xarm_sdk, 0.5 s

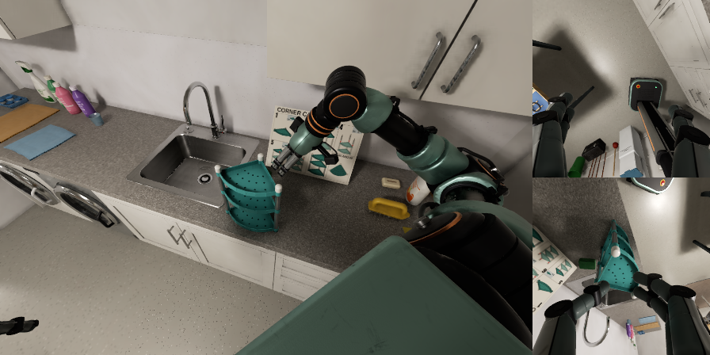R 432 -297 395, 36 20 -91, -35 94 6, 32, tips 0 -25 145, 12 24 146, -12 24 146. L 380 351 349, 0 0 -100, 0 -100 0, 126, tips 0 75 145, 12 -74 147, -12 -74 147. Base. Head -32 48. Camera 120 -42 784, 57 -35 -74, -53 -85 0
right.set_servo_cartesian([431.6, -297.1, 395.3, 176.1, 24.1, -161.2])
right.set_gripper_position(214)
right.move_thumb(0.0, -24.7, 145.3)
right.move_index(11.5, 24.1, 146.4)
right.move_middle(-11.5, 24.2, 146.4)
left.set_servo_cartesian([380.3, 351.3, 348.7, 179.9, 0.1, 0.0])
left.set_gripper_position(850)
left.move_thumb(0.0, 75.1, 145.4)
left.move_index(11.5, -74.1, 146.5)
left.move_middle(-11.5, -74.1, 146.5)
base.move(0.0, 0.0, 0.0)
head.move(-32.0, 48.0)

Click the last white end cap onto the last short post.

finish()
